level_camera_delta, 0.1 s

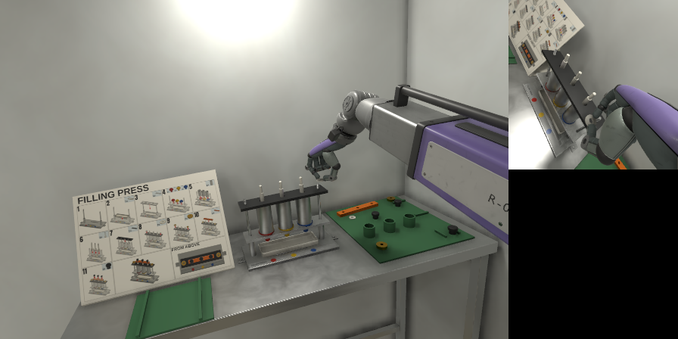R 153 287 739, -3 100 -3, -63 0 78, 0, tips 18 34 104, 19 62 105, 7 33 73, -8 29 67, -17 31 59. Base. Camera 1366, -4 29 96, 99 14 0

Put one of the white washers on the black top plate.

R441490500499486502500t500503498i501495498m500500500r500500498l501500501 B500500500
